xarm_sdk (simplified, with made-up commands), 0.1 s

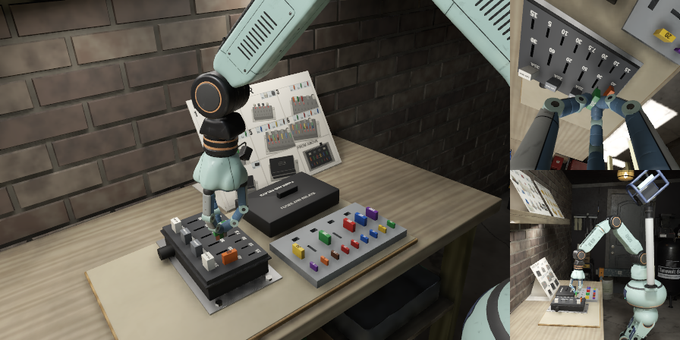R 426 318 130, 3 10 -99, -100 -5 -3, 3, tips 0 -13 146, 5 6 144, -5 6 144. Base. Camera -175 546 555, 80 -41 -44, -48 -87 -6
arm.set_servo_cartesian([425.9, 318.2, 130.4, -178.2, 5.8, -87.2])
arm.set_gripper_position(18)
arm.move_thumb(0.0, -12.5, 145.6)
arm.move_index(5.2, 6.2, 144.0)
arm.move_middle(-4.9, 6.1, 144.1)
base.move(0.0, 0.0, 0.0)

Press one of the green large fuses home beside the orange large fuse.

arm.set_servo_cartesian([426.5, 321.7, 125.4, -178.2, 5.8, -86.2])
arm.set_gripper_position(179)
arm.move_thumb(0.0, 15.8, 126.5)
arm.move_index(-23.1, -13.4, 115.7)
arm.move_middle(23.3, -13.5, 116.2)
base.move(0.0, -0.1, 0.0)
